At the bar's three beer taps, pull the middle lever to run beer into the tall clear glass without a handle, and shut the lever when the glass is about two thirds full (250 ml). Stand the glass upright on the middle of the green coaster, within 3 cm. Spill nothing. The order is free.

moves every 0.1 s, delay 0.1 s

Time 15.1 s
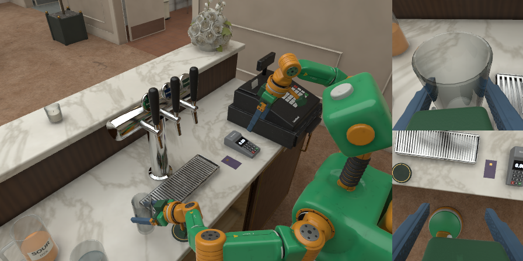C538 R548645445474595517560502580080e612607439 L453711407423550540546500589062e510656339

R475490506510498516500 L524498545501511500500
R475490506510498516500 L524498544500511500500
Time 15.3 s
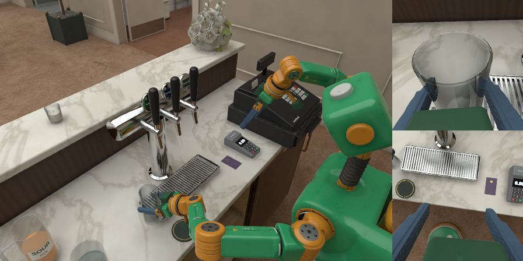C538 R543644446465591522559503581080e612608440 L456711414426550545552500586062e510656344

R475490506510498517500 L525498544500511500500
R476490506510498517500e502503506 L525499544501511500500e506501529
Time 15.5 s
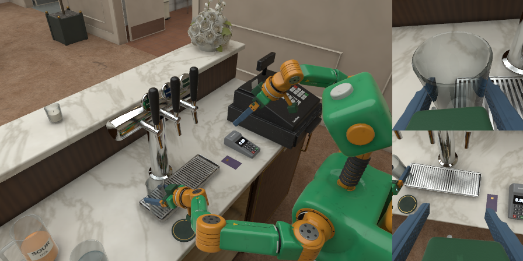C538 R535641448452583529557504582080e613607440 L462711427431550552560500580062e510657350

R476489506510497516500e499504507 L524499544501511501500
R475489507511497516500 L524498543500511501500
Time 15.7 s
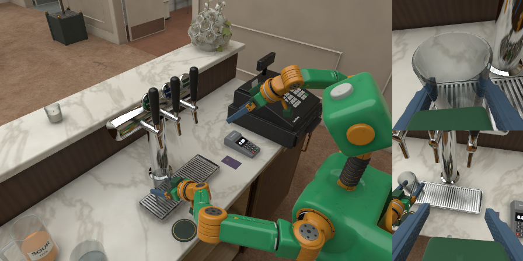C538 R530639449442574534555505583080e613608441 L467711437435550557566500575062e511657356

R475489506511498516500 L525498543500511500500
R476488505510498516500 L525498542500511500500
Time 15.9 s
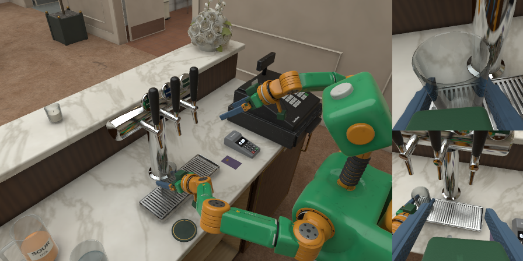C538 R524636451433564539553504585080e613608441 L472712446440550562572500569062e513658362

R477488505510498516500e494504504 L522498537500509500500
R476488505511498517500e491506506 L519498532500508500500
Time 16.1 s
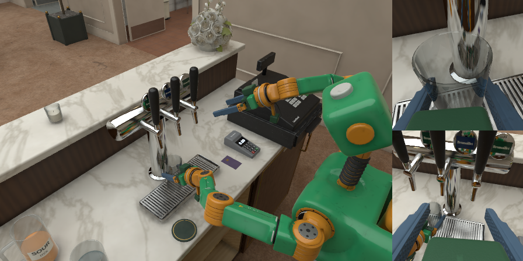C538 R520634451428556541552504586080e612608441 L476712454444550566576500565062e516659369

R476488504511497517500 L514498523501506500500
R477488504510497516500 L508497513501504500500
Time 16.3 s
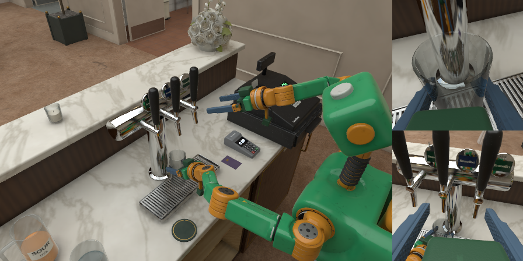C538 R513631453419540544549504587080e611609442 L480712463448550569580500560062e520660374

R477488503510498516500 L504498504
R476488503511498516500 L502498499
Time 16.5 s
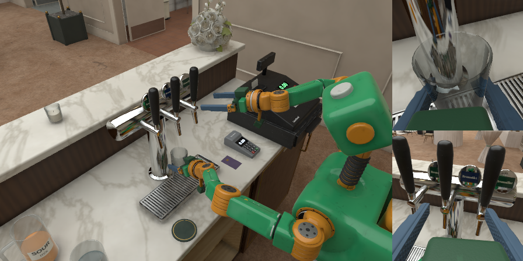C538 R507629454415527545547503588080e609610442 L481711465450550571582500558062e521660377

R476488503510498515500
R476489505509498513500
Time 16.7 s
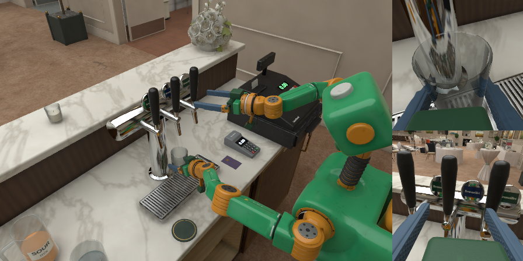C538 R501626454412513545545502589080e605612443 L481711465450550571582500558062e522660377

R475492508507498510500
R473494511504499506500
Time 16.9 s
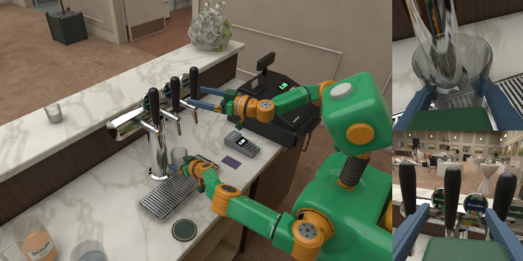C538 R496624456410503544544501590080e600615444 L481711465450550571582500558062e522660377

R472495514502500503500
R474496514501500501488
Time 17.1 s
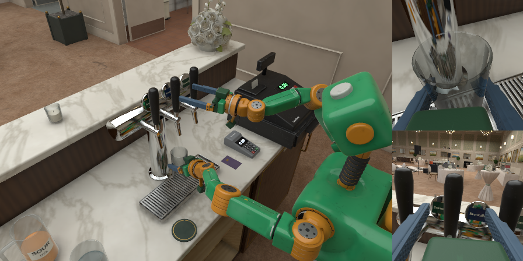C538 R489623459410500544544500590080e595618443 L481711465450550571582500558062e522660377

R481498510
R489498505501500501500
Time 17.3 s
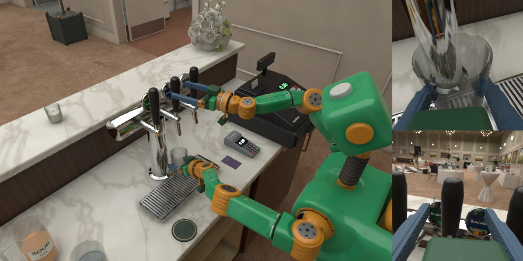C538 R483623462410499543543500590069e590621442 L481711465450550571582500558062e522660377

R496499502
hold
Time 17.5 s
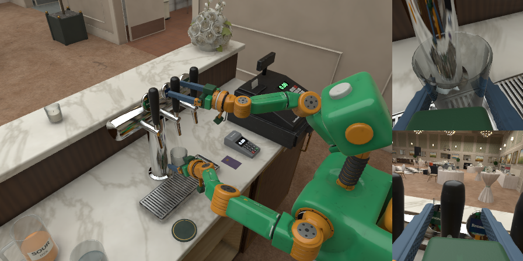C538 R480622462410499543543500590068e587623440 L481711465450550571582500558062e522660377

hold
hold
hold
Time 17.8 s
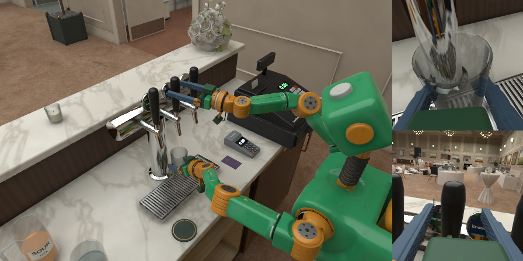C538 R480622463410498543543500590068e587623440 L481711465450550571582500558062e522660377

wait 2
R503499499 L503499497
R505499498 L503499496
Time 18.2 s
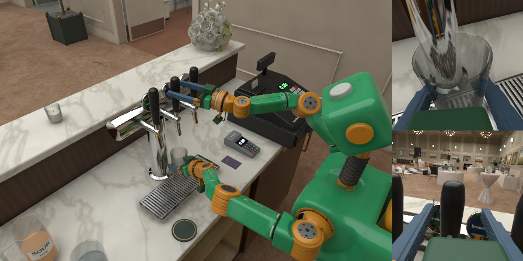C538 R480622463410498544544500590068e586623440 L481711465450550571582500558062e522660377

hold
hold
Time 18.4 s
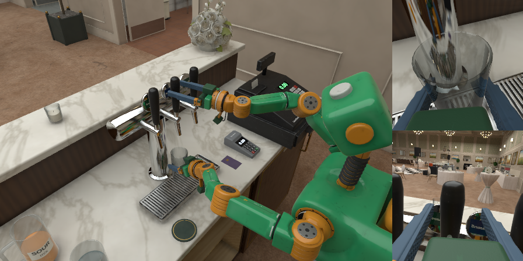C538 R481622462410498544544500590068e587623440 L481711465450550571582500558062e521660376

hold
R493501499500500500490
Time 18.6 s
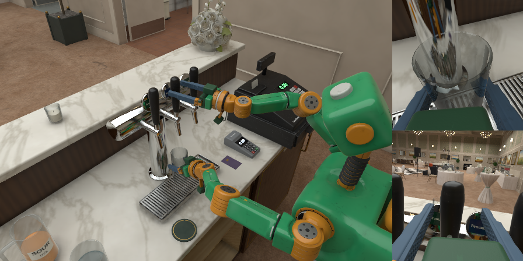C538 R481622462410498544544500590068e587623440 L481711465450550571582500558062e521660376

R486500498500500500460
R490499497500500500460 L502499498
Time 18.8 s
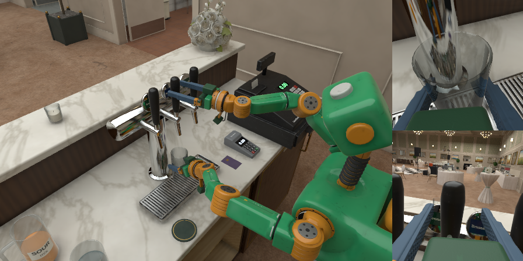C538 R480622463410498544544500590060e586624439 L482711465450550571582500558062e521660376

R498499497500500500461
R501499499
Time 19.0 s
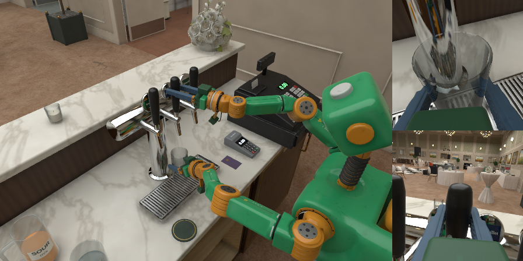C538 R477622462410499544544500590032e583625437 L482711465450550571582500558062e521660376

hold
hold
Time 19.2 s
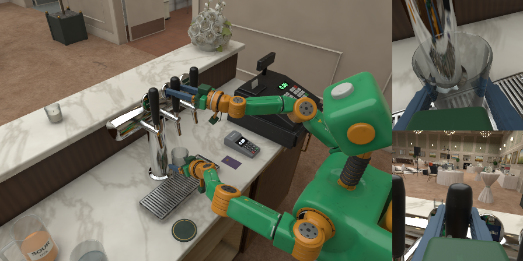C538 R477622462410499544544500590032e582626437 L482711465450550571582500558062e521660376

hold
R507500494502500500500
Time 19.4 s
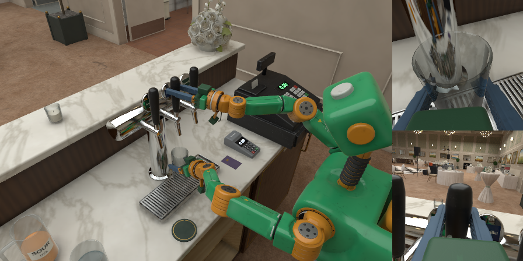C538 R477622462410499544544500590032e583626437 L482711465450550571582500558062e521660376

R512501489504500499500
R517502485505500498500
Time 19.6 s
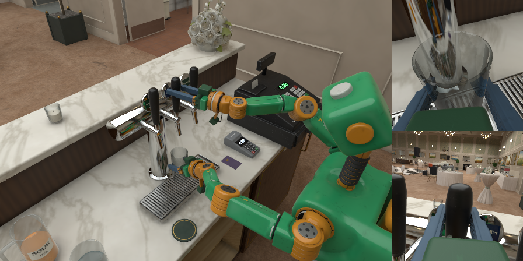C538 R478622461410497544544499590032e583625438 L481711465450550571582500558062e521660376

R518504483505499498500
R517506484506499498500
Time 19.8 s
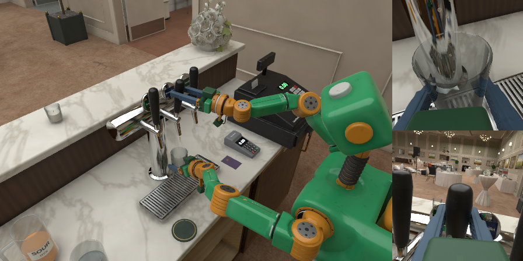C538 R481623458410497544544494589032e586622439 L481711465450550571582500558062e521660376

R516508485506499497500
R515510485506499497500
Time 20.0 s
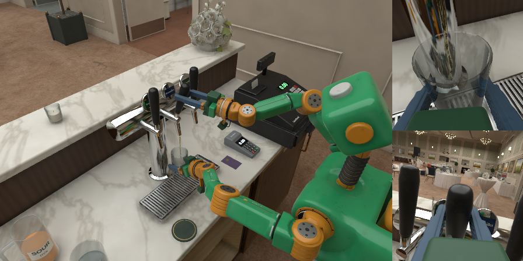C538 R485624456410495544545490589032e589620440 L482711465450550571582500558062e521660376

R513510486505499497500e505495499
R508507491503499497500
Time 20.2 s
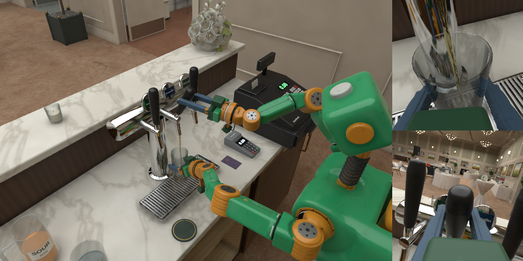C538 R488626453411494544545486588032e591619440 L482711465450550571582500558062e521660376

hold
hold
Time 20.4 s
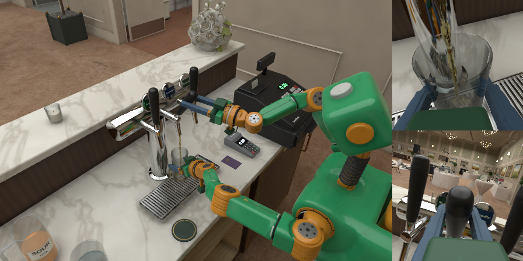C538 R489627452411495545545484588032e591618440 L482711465450550571582500558062e521660376

hold
hold
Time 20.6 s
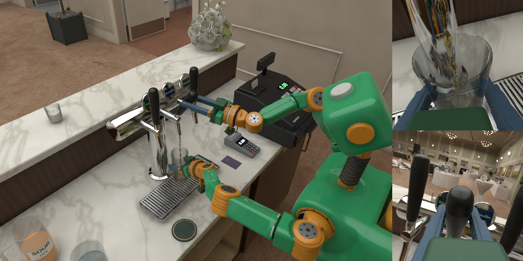C538 R490627452411495545545484588032e591618439 L482711465450550571582500558062e521660376

hold
hold
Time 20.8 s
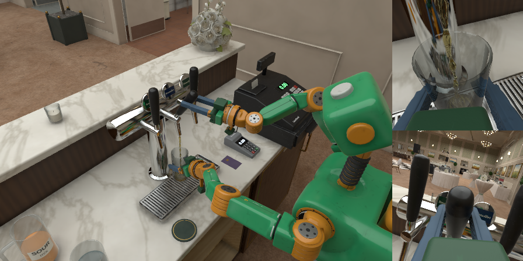C538 R490627452411495545545484588032e591618439 L482711465450550571582500558062e521660376

hold
hold
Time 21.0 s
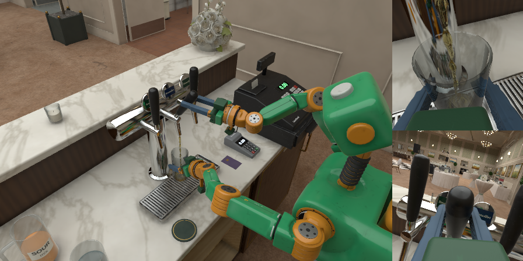C538 R490627452411495545545484588032e591618439 L482711465450550571582500558062e521660376

hold
R500501497
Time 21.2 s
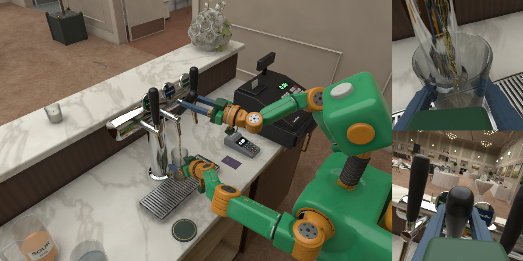C538 R490627452411495545545484588032e591618439 L482711465450550571582500558062e521660376

hold
hold
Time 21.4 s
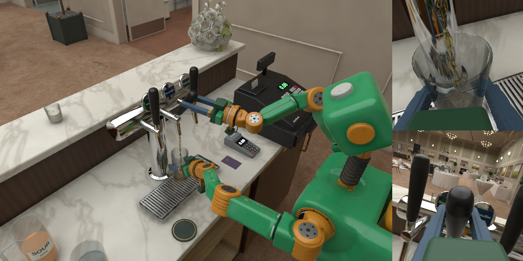C538 R490627452411495545545483588032e591618439 L482711465450550571582500558062e521660376

hold
hold
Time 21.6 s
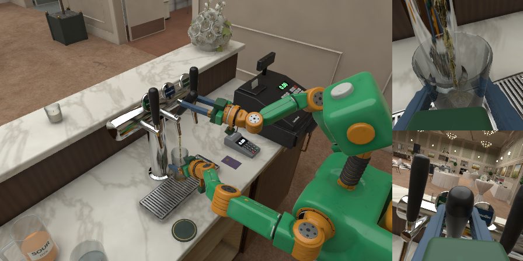C538 R490627452411495545545483588032e591618439 L482711465450550571582500558062e521660376

hold
hold
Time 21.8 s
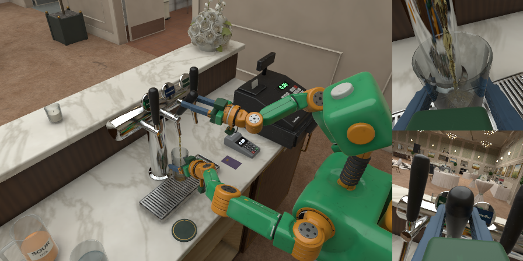C538 R490627452411495545545483588032e591618439 L482711465450550571582500558062e521660376

hold
hold
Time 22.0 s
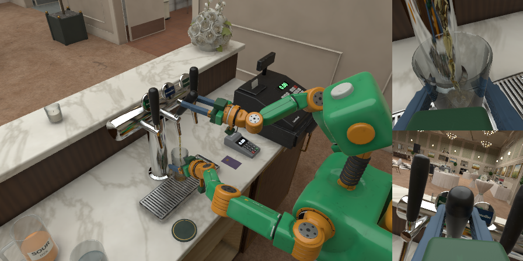C538 R490627452411495545545483588032e591618439 L482711465450550571582500558062e521660376

hold
hold
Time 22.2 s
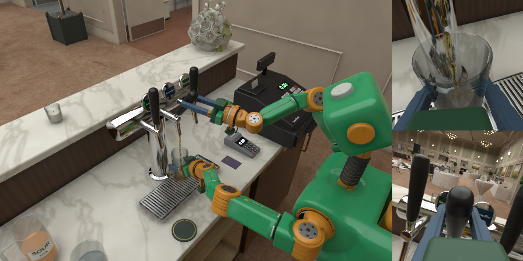C538 R490627452411495545545483588032e591618439 L482711465450550571582500558062e521660376

hold
hold
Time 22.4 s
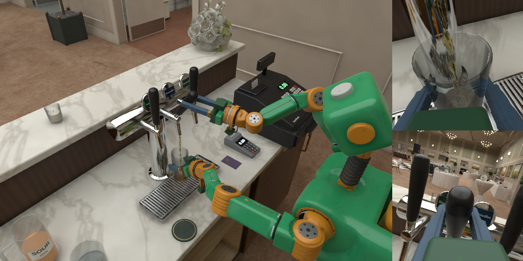C538 R490627452411495545545483588032e591618439 L482711465450550571582500558063e521660376

hold
hold
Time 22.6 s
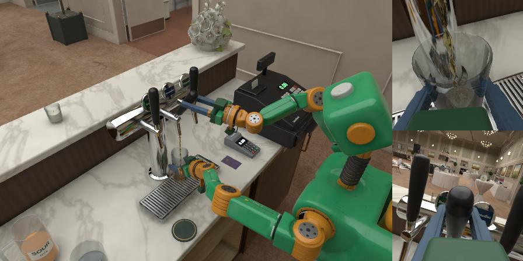C538 R490627452411495545545483588032e591618439 L482711465450550571582500558063e521660376

hold
hold
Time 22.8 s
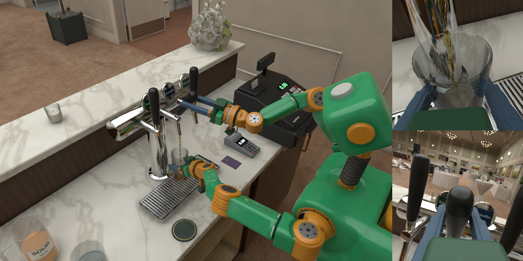C538 R490627452411495545545483588032e591618439 L482711465450550571582500558063e521660376

hold
hold
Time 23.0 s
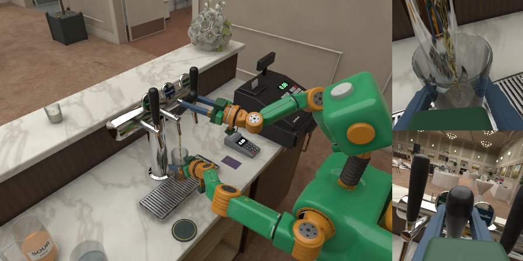C538 R490627452411495545545483588032e591618439 L482711465450550571582500558063e521660376

hold
hold
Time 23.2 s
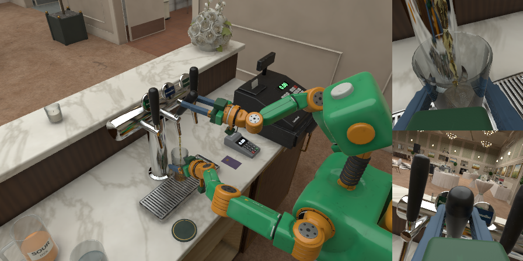C538 R490627452411495545545483588032e591618439 L482711465450550571582500558063e521660376

hold
hold
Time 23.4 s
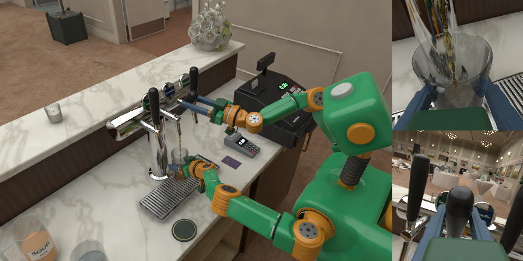C538 R490627452411495545545483588032e591618439 L482711465450550571582500558063e521660376

hold
hold
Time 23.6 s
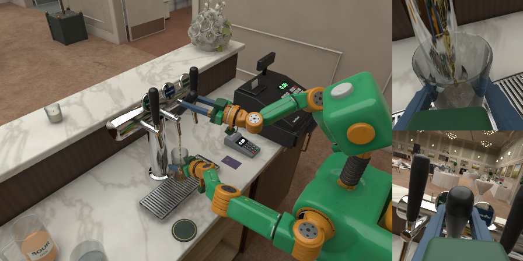C538 R490627452411495545545483588032e591618439 L482711465450550571582500558063e521660376

hold
hold
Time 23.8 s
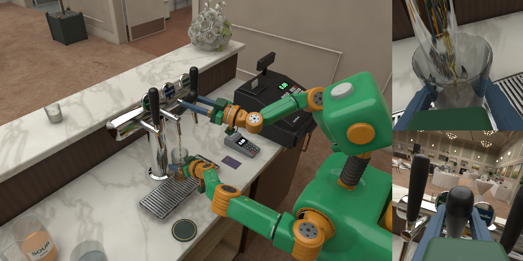C538 R490627452411495545545483588032e591618439 L482711465450550571582500558063e521660376

hold
hold
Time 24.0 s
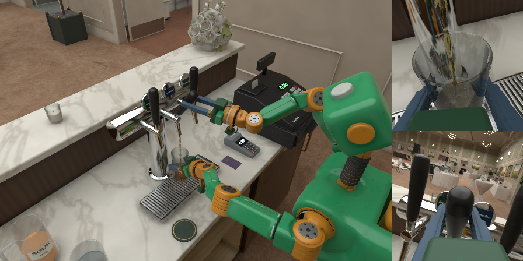C538 R490627452411495545545483588032e591618439 L482711465450550571582500558063e521660376

hold
hold
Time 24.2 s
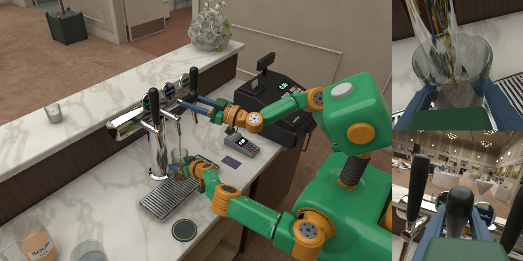C538 R490627452411495545545483588032e591618439 L482711465450550571582500558063e521660376

hold
hold
